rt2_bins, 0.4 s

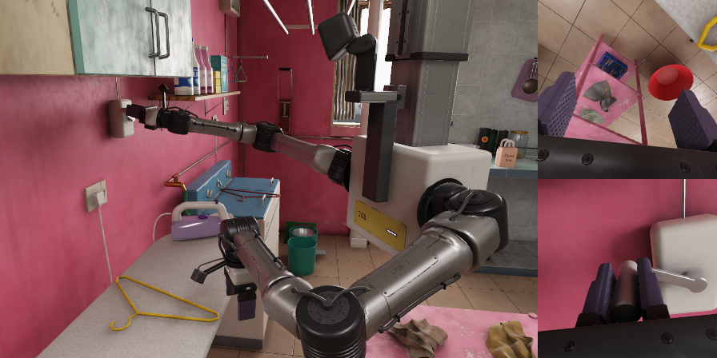R 652 -666 575, 87 -45 22, -47 -89 1, 22. L 450 -17 176, 0 0 -100, 0 -100 0, 94. Base. Camera 658 726 683, -34 -91 -26, -94 35 1

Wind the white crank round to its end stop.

0 117 107 62 128 128 128 212 128 128 128 128 128 128 0 128 128 128
